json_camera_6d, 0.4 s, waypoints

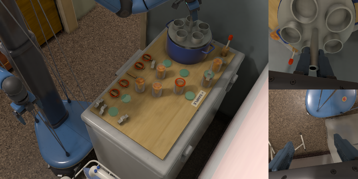R -480 113 1203, 1 57 82, 59 -66 46, 94. L 316 -384 1359, 31 49 81, -20 -80 56, 20. Base. Camera 2000, -1 -57 -82
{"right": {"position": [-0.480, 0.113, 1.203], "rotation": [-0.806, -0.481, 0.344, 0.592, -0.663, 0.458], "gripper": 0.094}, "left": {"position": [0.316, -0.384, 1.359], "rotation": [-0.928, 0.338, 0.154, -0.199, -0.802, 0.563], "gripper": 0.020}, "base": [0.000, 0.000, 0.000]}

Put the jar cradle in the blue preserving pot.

{"right": {"position": [-0.481, 0.114, 1.203], "rotation": [-0.806, -0.481, 0.345, 0.592, -0.664, 0.458], "gripper": 0.094}, "left": {"position": [0.315, -0.341, 1.420], "rotation": [-0.929, 0.337, 0.155, -0.197, -0.803, 0.563], "gripper": 0.000}, "base": [0.000, 0.000, 0.000]}
